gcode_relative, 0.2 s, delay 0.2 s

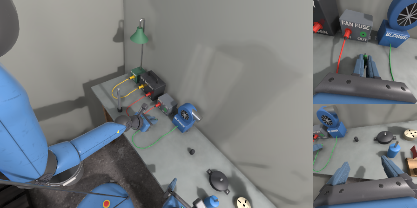R 388 -49 930, 70 33 -64, 38 -92 -6, 94. L 466 313 852, 81 10 -57, 14 -99 2, 13. Camera 173 -36 1554, 40 49 -77, 86 -49 14

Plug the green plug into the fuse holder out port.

T2 G91 G1 X18.1 Y9.8 Z3.0 A-2.6 B-0.2 C0.4 S0.0
